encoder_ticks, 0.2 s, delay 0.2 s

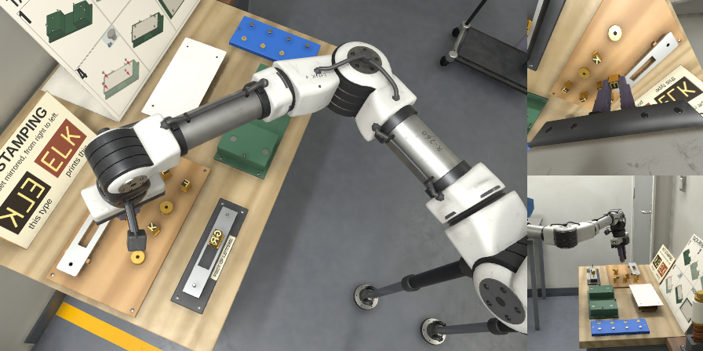R joints 38 89 -86 95 82 -88 91, 808 96 97, 17 3 -99, 55 83 12, 15. Torso joints 613. Base. Camera 566 232 771, 8 -41 -91, -91 -40 10
2477,3059,1074,3127,2981,1049,3085,15,613,0,0,2048

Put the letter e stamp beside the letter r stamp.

2592,3073,1024,3376,2837,1161,2840,0,623,0,0,2048
